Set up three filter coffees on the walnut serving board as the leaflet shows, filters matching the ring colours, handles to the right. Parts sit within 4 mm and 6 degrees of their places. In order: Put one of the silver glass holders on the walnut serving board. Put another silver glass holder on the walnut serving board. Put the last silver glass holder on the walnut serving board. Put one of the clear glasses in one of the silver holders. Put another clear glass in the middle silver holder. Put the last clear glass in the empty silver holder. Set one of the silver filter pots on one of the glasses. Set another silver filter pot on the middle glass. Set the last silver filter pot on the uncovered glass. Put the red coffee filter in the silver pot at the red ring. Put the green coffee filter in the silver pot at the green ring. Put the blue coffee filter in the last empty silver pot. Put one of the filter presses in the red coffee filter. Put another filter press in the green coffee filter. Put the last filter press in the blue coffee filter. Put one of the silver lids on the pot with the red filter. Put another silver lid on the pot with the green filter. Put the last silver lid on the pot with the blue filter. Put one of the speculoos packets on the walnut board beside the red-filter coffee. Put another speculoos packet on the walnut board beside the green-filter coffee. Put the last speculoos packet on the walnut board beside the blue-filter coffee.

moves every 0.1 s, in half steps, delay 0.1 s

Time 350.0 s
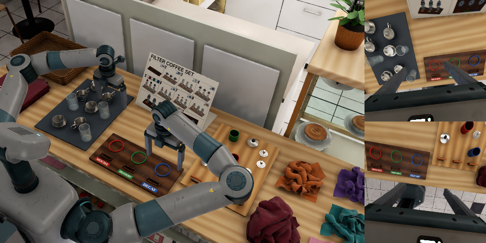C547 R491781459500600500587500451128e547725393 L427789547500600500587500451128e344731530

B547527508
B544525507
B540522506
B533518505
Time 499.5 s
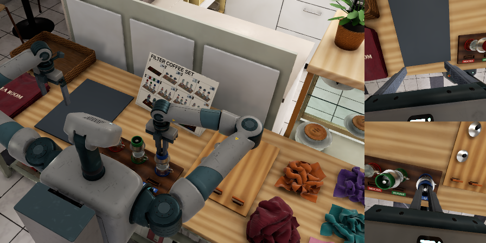C547 R488809486500600500589500454018e567739458 L361789548500600500589500454128e299746495

R502494498500500500500
R500484498
R501474496
R501470496
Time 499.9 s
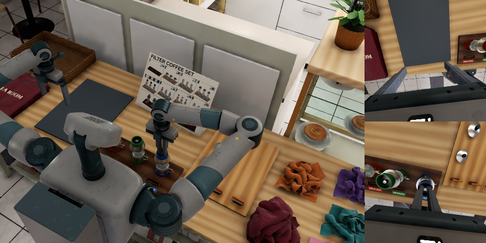C547 R488808486500600500589500454014e568739458 L361789548500600500589500454128e299746495

R500476498
hold
hold
hold
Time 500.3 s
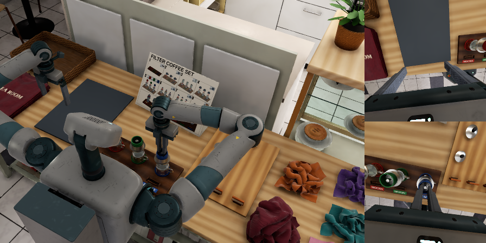C547 R488805486500600500589500454014e567736457 L361789548500600500589500454128e299746495

R510486500
R524478502
R559484513
R590500520
R613522526
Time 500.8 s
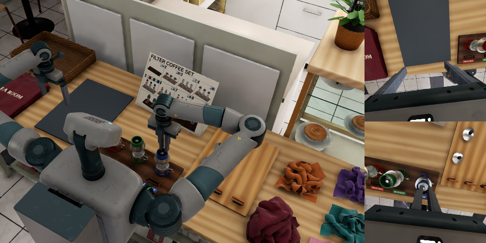C547 R492802487500600500589500454014e570735454 L361789548500600500589500454128e300746495

R621536528500500500521
R619548527e552536438
R617554527e545534441
R611562526
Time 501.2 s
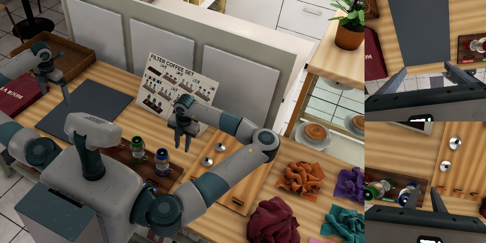C547 R512808493499600500589500454035e581741443 L362789548500600500589500454128e299746495

R609568526
R601576524
R592580521
R565570514
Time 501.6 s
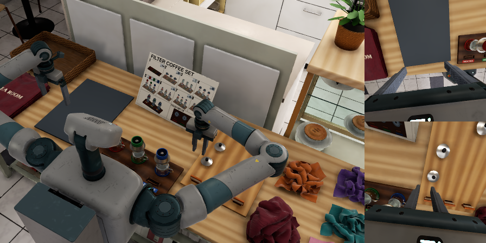C547 R532820498499600500589500454035e587749434 L361789548500600500589500454128e299746495

R537554509
R516530503
hold
hold
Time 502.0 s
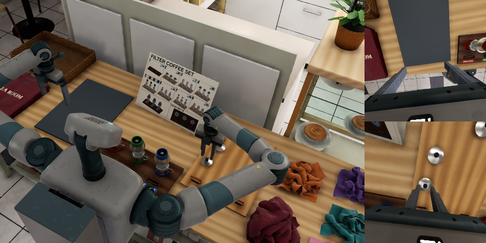C547 R540831500500600500589500454035e589755431 L361789548500600500589500454128e299746495

hold
R498510498
R498522498
R498530498
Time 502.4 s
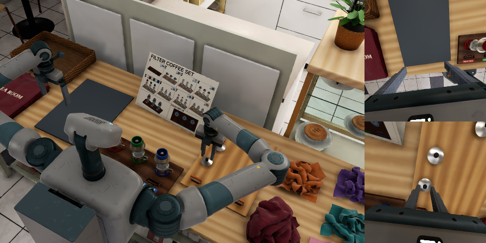C547 R540831500500600500589500454035e589755431 L361789548500600500589500454128e299746495

R500530498
R500524498
R500514498
R500506498
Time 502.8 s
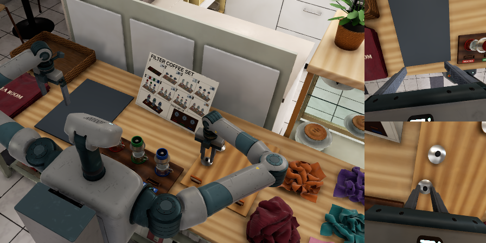C547 R540837500500600500589500454035e589758431 L361789548500600500589500454128e299746495

hold
hold
R500498498500500500476
hold
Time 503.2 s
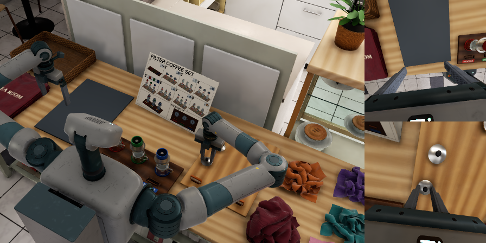C547 R540838500500600500589500454035e589759431 L361789548500600500589500454128e299746495

hold
hold
R500496498
R496482497500500500496
R488466500
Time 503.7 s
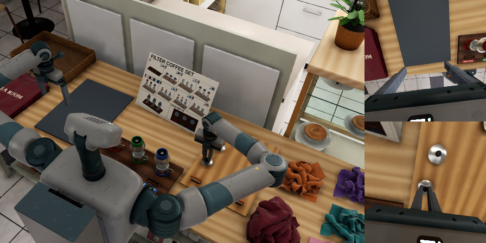C547 R540838500500600500589500454015e589759431 L361789548500600500589500454128e299746495

R460444505e487468526
R431430510e473462548
R404424515e462456564
R391424517
